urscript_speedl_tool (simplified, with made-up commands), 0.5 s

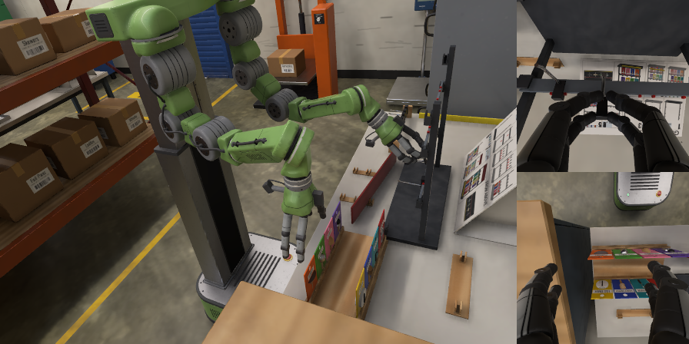R 5 629 633, 0 100 0, 46 0 89, 126, tips 18 -74 147, 18 74 147, -18 74 147, -18 -74 147. L 374 657 927, 65 68 -34, 46 0 89, 2, tips 19 11 145, 18 -7 144, -18 -16 147, -18 14 147. Base. Camera 863, -10 56 82, 99 17 0

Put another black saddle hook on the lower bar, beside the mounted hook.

right: speedl(in_tool([0.000, 0.000, 0.000, 0.00, 0.00, 0.00]), a=5)
right: rq_move(0)
right: set_thumb([0.000, 0.000, 0.000])
right: set_index([0.000, 0.000, 0.000])
right: set_middle([0.000, 0.000, 0.000])
right: set_ring([0.000, 0.000, 0.000])
left: speedl(in_tool([0.011, 0.001, 0.017, 0.00, 0.08, 0.02]), a=5)
left: rq_move(255)
left: set_thumb([0.000, -0.010, -0.004])
left: set_index([0.000, 0.014, -0.005])
left: set_middle([0.000, 0.012, -0.005])
left: set_ring([0.000, -0.014, -0.007])
set_base([0.000, 0.000, 0.000])
